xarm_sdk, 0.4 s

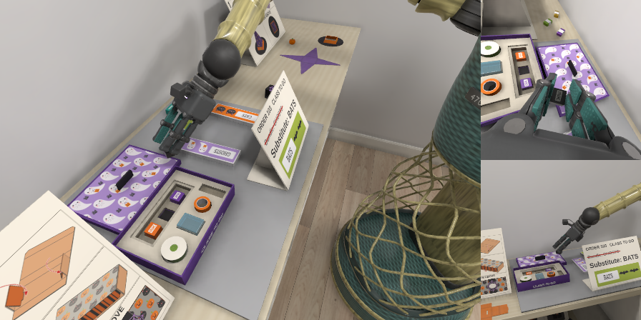R 883 -76 122, 63 34 -69, 47 -88 -1, 27. Base. Camera 760 438 561, -7 -70 -71, -99 12 -2
arm.set_servo_cartesian([883.4, -76.1, 121.9, -179.3, -46.2, 27.5])
arm.set_gripper_position(203)
base.move(0.0, 0.0, 0.0)

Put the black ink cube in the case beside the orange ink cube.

arm.set_servo_cartesian([911.7, -58.1, 128.1, -179.8, -46.3, 10.6])
arm.set_gripper_position(0)
